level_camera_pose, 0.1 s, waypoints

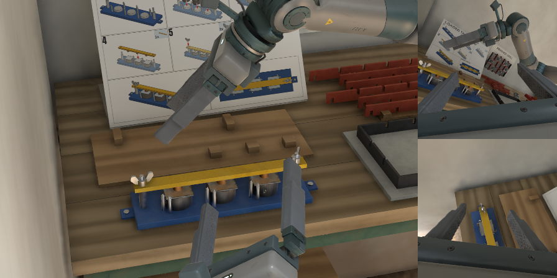R -65 560 923, -65 76 5, 13 5 99, 90. L 46 550 716, 11 -14 98, 75 -64 -17, 128. Base. Camera 740, -1 54 84, 100 1 0
R484640481435576505513505599090 L511637429511486598575436483128 B500500500

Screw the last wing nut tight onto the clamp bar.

done
